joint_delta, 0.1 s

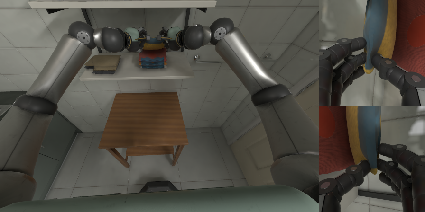R joints 77 32 -49 97 -53 -40 102, 765 -67 1311, 88 37 -30, 32 2 95, 1, tips 0 -9 143, 23 17 146, 0 9 148, -23 17 146. L joints 75 30 -46 98 -52 -44 102, 759 53 1313, 89 -37 -29, -31 -1 -95, 1, tips 0 8 144, 23 -16 146, 0 -11 149, -23 -16 146. Torso joints 783. Base. Head -3 49. Camera 135 -4 1507, 66 -3 -75, -5 -100 0

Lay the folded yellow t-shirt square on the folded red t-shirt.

R501498505501478502518499t500525485i500500501m500457466r500501501 L504496505498470501521499t500472483i500500500m500546466r500500500
